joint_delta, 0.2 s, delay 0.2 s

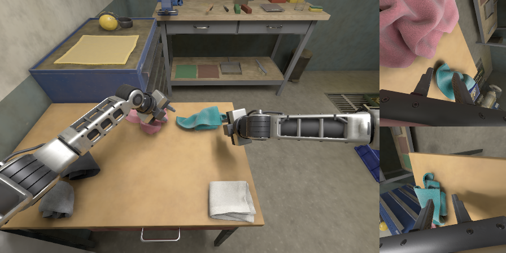R joints 72 41 -106 99 24 -44 -14, 535 -139 867, 64 19 -74, -71 -21 -67, 37. L joints 43 21 -47 73 50 -56 -112, 597 85 875, 46 -42 -79, 44 -66 61, 40. Torso joints 477. Base. Head 0 49. Camera 118 0 1347, 66 0 -75, 0 -100 0

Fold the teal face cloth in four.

R500500500499500500500500 L570435468339578487315497 E499501
